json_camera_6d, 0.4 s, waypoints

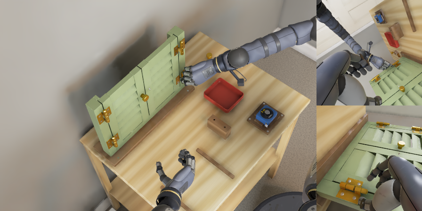R 110 -116 1645, -56 -14 82, -68 65 -35, 23, tips 15 20 124, 15 73 125, 7 43 70, -10 40 64, -21 39 58. L 37 169 1281, -37 -57 73, -93 20 -31, 55, tips 15 -11 124, 21 -82 125, 4 -82 125, -13 -83 121, -28 -84 109. Base. Camera 1481, -7 -54 -84
{"right": {"position": [0.110, -0.116, 1.645], "rotation": [0.480, 0.752, 0.453, -0.677, 0.645, -0.355], "gripper": 0.023, "thumb": [0.015, 0.020, 0.124], "index": [0.015, 0.073, 0.125], "middle": [0.007, 0.043, 0.070], "ring": [-0.010, 0.040, 0.064], "little": [-0.021, 0.039, 0.058]}, "left": {"position": [0.037, 0.169, 1.281], "rotation": [-0.027, 0.796, 0.605, -0.929, 0.203, -0.308], "gripper": 0.055, "thumb": [0.015, -0.011, 0.124], "index": [0.021, -0.082, 0.125], "middle": [0.004, -0.082, 0.125], "ring": [-0.013, -0.083, 0.121], "little": [-0.028, -0.084, 0.109]}, "base": [0.000, 0.000, 0.000]}

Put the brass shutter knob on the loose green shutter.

{"right": {"position": [0.153, -0.111, 1.630], "rotation": [0.440, 0.815, 0.378, -0.747, 0.566, -0.350], "gripper": 0.024, "thumb": [0.015, 0.019, 0.124], "index": [0.015, 0.074, 0.125], "middle": [0.006, 0.044, 0.075], "ring": [-0.010, 0.040, 0.065], "little": [-0.021, 0.039, 0.059]}, "left": {"position": [0.038, 0.170, 1.280], "rotation": [-0.027, 0.796, 0.605, -0.929, 0.203, -0.309], "gripper": 0.055, "thumb": [0.015, -0.011, 0.124], "index": [0.021, -0.081, 0.125], "middle": [0.004, -0.082, 0.125], "ring": [-0.013, -0.083, 0.121], "little": [-0.028, -0.085, 0.109]}, "base": [0.000, 0.000, 0.000]}
